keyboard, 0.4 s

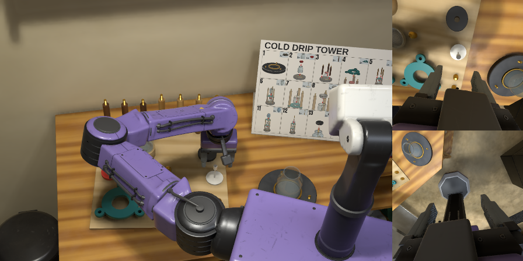R 443 969 778, 0 100 0, 96 0 -28, 94. L 84 1254 1024, 0 100 9, 100 0 1, 62. Base. Camera 1377, 2 74 67, 100 -2 0

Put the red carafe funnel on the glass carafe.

L> a91 f17 w12 i2 z3
